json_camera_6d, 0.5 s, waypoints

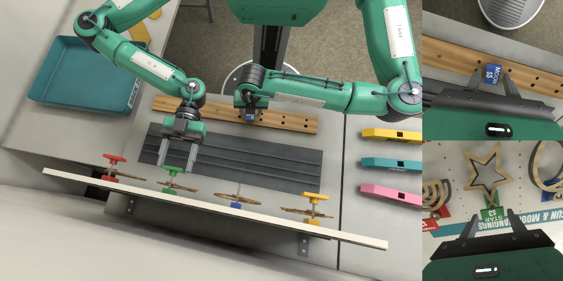R -93 63 601, -21 93 -29, 97 16 -19, 67. L 144 -103 857, 14 32 94, 98 6 -16, 50. Base. Camera 837, -14 -32 -94
{"right": {"position": [-0.093, 0.063, 0.601], "rotation": [0.135, 0.326, 0.936, 0.968, 0.156, -0.194], "gripper": 0.067}, "left": {"position": [0.144, -0.103, 0.857], "rotation": [0.105, -0.946, 0.305, 0.985, 0.057, -0.163], "gripper": 0.050}, "base": [0.000, 0.000, 0.000]}

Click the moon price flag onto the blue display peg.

{"right": {"position": [-0.093, 0.063, 0.601], "rotation": [0.135, 0.326, 0.936, 0.968, 0.156, -0.194], "gripper": 0.067}, "left": {"position": [0.144, -0.101, 0.863], "rotation": [0.105, -0.946, 0.307, 0.985, 0.057, -0.162], "gripper": 0.050}, "base": [0.000, 0.000, 0.000]}
